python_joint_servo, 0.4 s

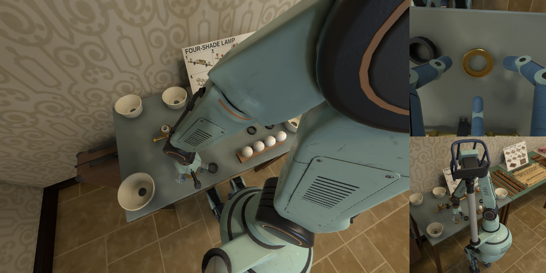R joints -40 3 142 -14 28 -11, 196 186 57, -1 0 -100, 45 89 0, 78, tips 0 -47 147, 40 24 147, -41 23 146. Torso joints 196. Base. Head -22 62. Camera 36 186 625, 44 -18 -88, -38 -93 0
arm.servo_j([-0.702, 0.057, 2.476, -0.246, 0.487, -0.188])
arm.gripper.move(0.078)
arm.move_thumb(0.000, -0.047, 0.147)
arm.move_index(0.040, 0.024, 0.147)
arm.move_middle(-0.041, 0.023, 0.146)
torso.move(0.196)
base.move(0.000, 0.000, 0.000)
head.move(-0.385, 1.080)

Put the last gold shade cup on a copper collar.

arm.servo_j([-0.694, 0.103, 2.483, -0.275, 0.436, -0.165])
arm.gripper.move(0.069)
arm.move_thumb(0.000, -0.042, 0.147)
arm.move_index(0.036, 0.021, 0.147)
arm.move_middle(-0.037, 0.021, 0.146)
